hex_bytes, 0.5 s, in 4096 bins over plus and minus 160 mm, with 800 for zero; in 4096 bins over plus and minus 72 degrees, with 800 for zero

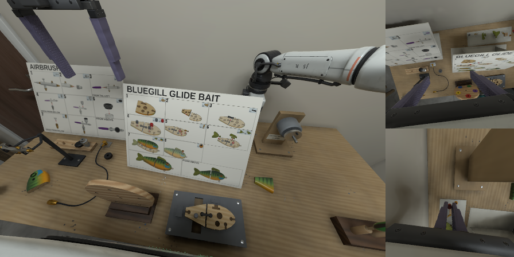R 231 403 421, 0 100 0, -23 0 -97, 13. L -248 135 322, 0 100 0, 99 0 -12, 128. Base. Head 7 46. Camera 458, 0 72 69, 100 0 0

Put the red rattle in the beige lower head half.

9AEC6858B7F88067C0FF6800800800800800800000800800800800800
